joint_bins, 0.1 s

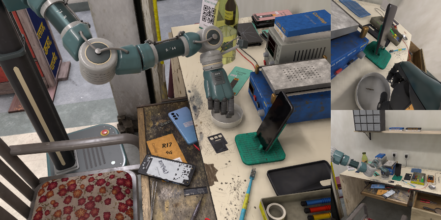R joints 30 53 -32 76 21 -95 104, 504 -525 100, 1 -2 -100, -13 -99 2, 18, tips 17 24 106, 17 70 108, 7 43 74, -10 40 66, -22 39 59. Torso joints 703. Camera 164 -1154 772, 18 71 -68, 94 -32 -9

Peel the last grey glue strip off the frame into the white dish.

113 137 137 140 136 125 139 48 128 128 128 128 128 128 128 128 128 128 128 128 128 128 128 128
